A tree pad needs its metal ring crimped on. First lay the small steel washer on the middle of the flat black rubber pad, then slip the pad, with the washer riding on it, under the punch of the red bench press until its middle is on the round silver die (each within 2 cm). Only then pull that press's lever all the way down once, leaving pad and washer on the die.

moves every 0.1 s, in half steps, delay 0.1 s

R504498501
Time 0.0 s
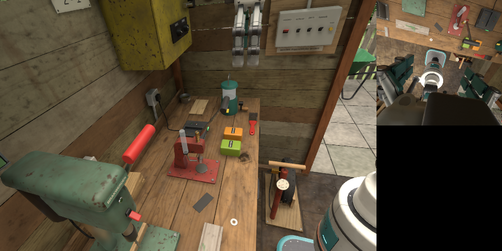C536 R527534357500600500530500595120e634513326

R504508499500498502500
R503522496500496502500
R501546492499494504500
R498572488499490508492
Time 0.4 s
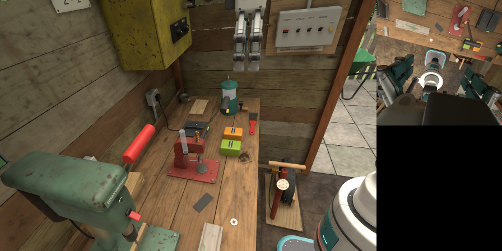C536 R526538356499600500528500596120e636513326

R500590486501488510500
R500596486501486510482
R498598484501486510500
R498600484499486510477
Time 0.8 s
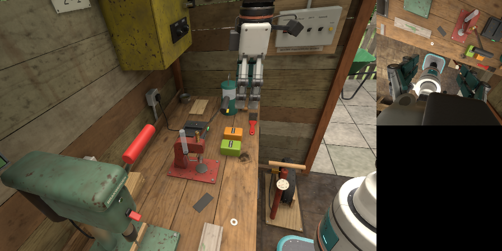C536 R526559353492600500519502598096e646514323

R500600484499486510500
R500600484501486510478
R500600484501486510500
R500600484499486510478
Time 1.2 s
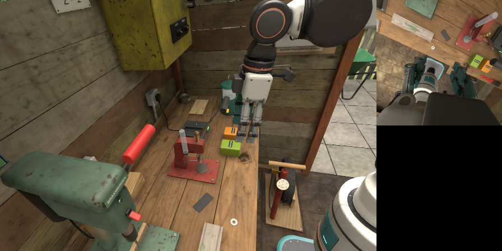C536 R525582349485599498508503600064e652515322

R500600484499486510500
R500600484501484510485
R500600484501484510500
R502598484499486510500
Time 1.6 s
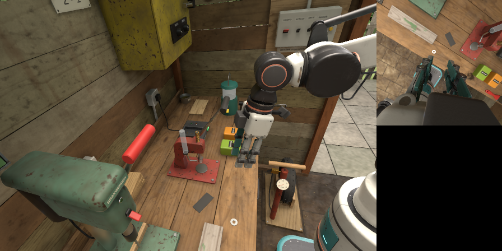C536 R524606345478597496496503600038e653515322

R502598484499486510500
R500600484501486510500
R500600484501486508500
R498598484499486508500
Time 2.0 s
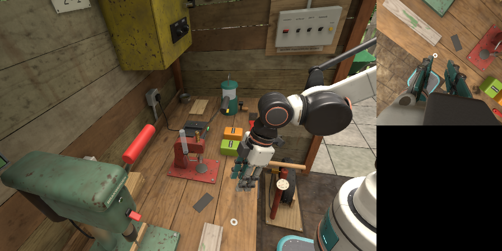C536 R524629341471595493485502599038e646514324

R498598484499486510500
R496600483501486510500
R492594483501486508500
R486586484499486508500
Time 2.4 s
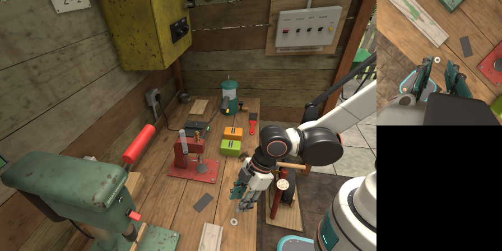C536 R522652337464593490474501597038e627514328

R484568486499488506500
R485542490500492502500
R493520495500496502500
R498506500
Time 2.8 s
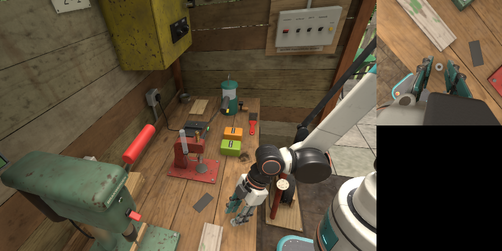C536 R518665334462591487467500594038e604518332

hold
hold
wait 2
R504496501
R504494501
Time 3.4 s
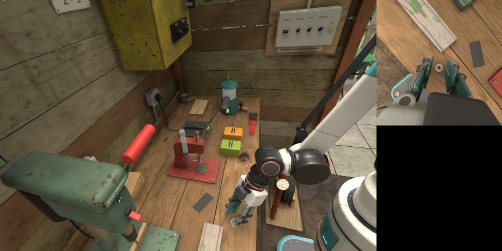C536 R518666334461591487467500594038e602518332

hold
hold
R502498502
R502500502
R500504502
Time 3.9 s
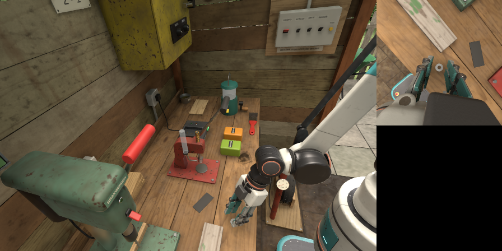C536 R518665334461591487467500594038e603518332

R498506502
R498508502
R498508500
R498506500
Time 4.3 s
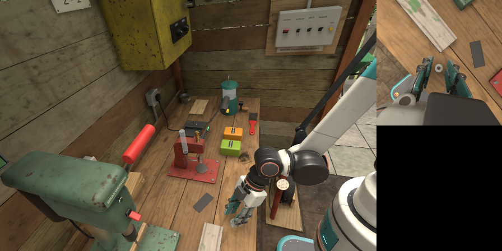C536 R518667335461591487467500594038e600519333

R498506502
R498506502
R496508501
R498508502500500498500
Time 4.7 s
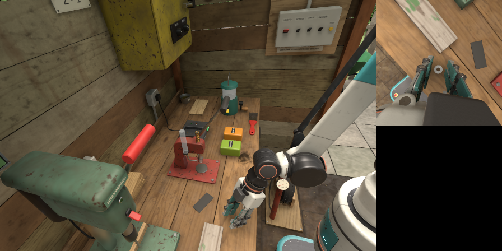C536 R517669335461591487467500594038e596520333

R498506502
R498506502
R498506500
R498506500
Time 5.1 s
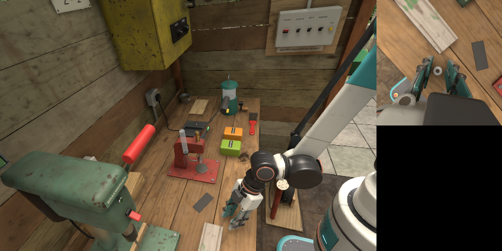C536 R516672335462592487467500594038e593522334

R498508500
R498508500
R498508500
R502498500
